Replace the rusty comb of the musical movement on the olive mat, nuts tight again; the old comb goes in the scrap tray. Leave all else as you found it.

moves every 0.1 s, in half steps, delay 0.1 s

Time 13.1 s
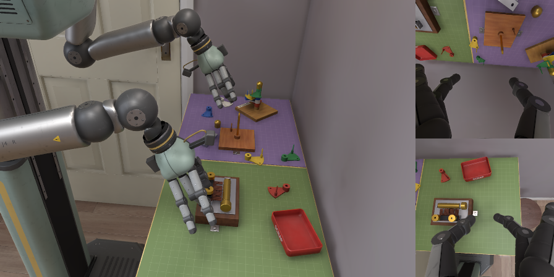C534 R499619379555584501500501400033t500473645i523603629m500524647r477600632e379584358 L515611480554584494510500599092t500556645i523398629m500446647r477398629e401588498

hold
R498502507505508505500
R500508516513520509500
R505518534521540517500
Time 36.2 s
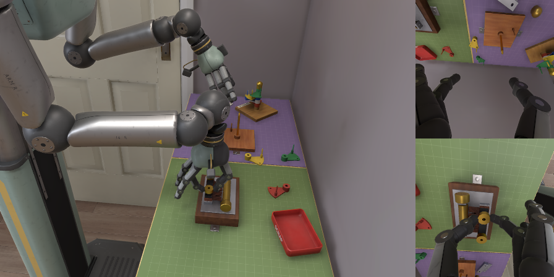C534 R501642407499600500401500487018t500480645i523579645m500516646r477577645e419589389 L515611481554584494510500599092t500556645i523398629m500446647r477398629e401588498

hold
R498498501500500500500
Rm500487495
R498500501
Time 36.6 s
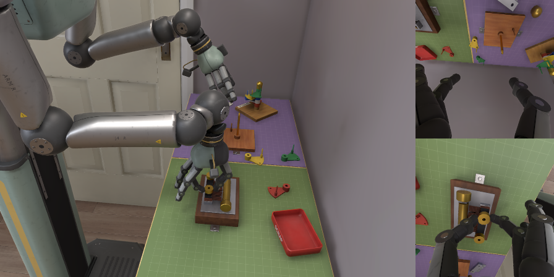C534 R501642407500600500402500482018t500480645i523579645m500516646r477577645e419590388 L515610480554584494510500599092t500556645i523398629m500446647r477398629e401588498

Rt500507498m500490497
R498500501500504500500t500502499m500497499
R498500501500508500500t500499500m500501500
R498500501500508500500
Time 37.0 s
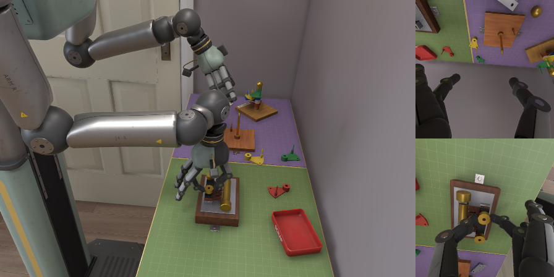C534 R502642407500600500401500484019t500479645i523579645m500517646r477577645e419590388 L515611481554584494510500599092t500556645i523398629m500446647r477398629e401588498

R498498501500514500500t500499500
R498498499500550500500t500499500m500501500
R498500499499590498500t500497500m500503500
R498500499499608498500t500496500
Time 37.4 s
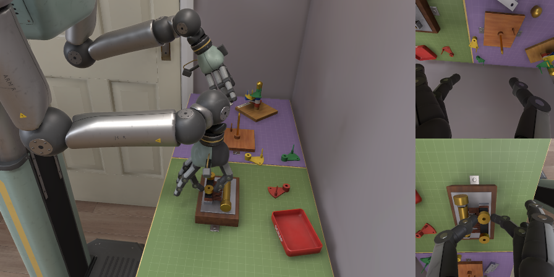C534 R501642407499600500401499511023t500478645i523579645m500518646r477577645e418590387 L515611481554584494510500599092t500556645i523398629m500446647r477398629e401588498

R498498499500612500500
R500498500500612500500t500499500i500508496m500502500r500508496
R500498500500612500500i500514492m500502500r500516491
R499498498500612500500i500514492m500502500r500517491
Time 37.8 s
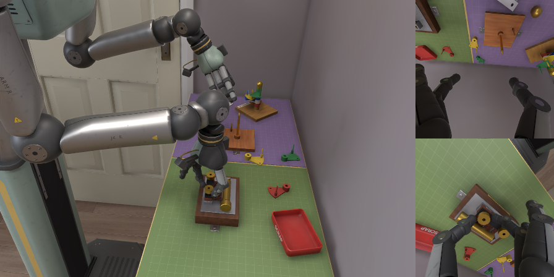C534 R501643408500600500442500581028t500475645i523583643m500521646r477581643e416591382 L515610481554584494510500599092t500556645i523398629m500446647r477398629e401588498

R498498501500610500500i500511492r500516489
R498498501498610501500i500509493r500511492
R499498498500610500500i500508494r500507494
R499500498499612498500i500507494
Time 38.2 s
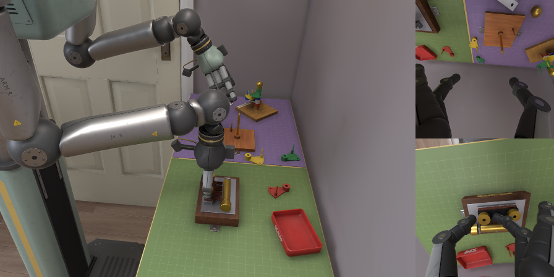C534 R501642408499600500521500598030t500475645i523597634m500522646r477600632e416591378 L515611481554584494510500599092t500556645i523398629m500446647r477398629e401588498

R499498498499610498500r500501499
R499498498500612500500i500502498
R498498499500612500500i500503497
R498498501500612500500r500504497
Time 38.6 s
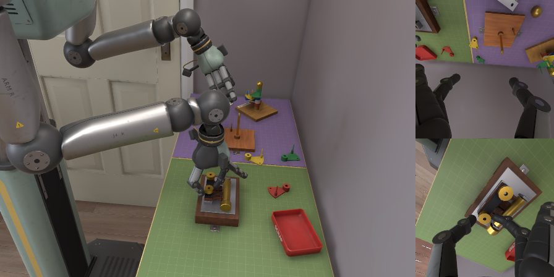C534 R502642407500600500587500549030t500475645i523600632m500523646r477600632e418591375 L515611481554584494510500599092t500556645i523398629m500446647r477398629e401588498

R499498498500610500500
R498500499500610500500i500504496r500502498
R498500499500612500500
R498498499500612500500
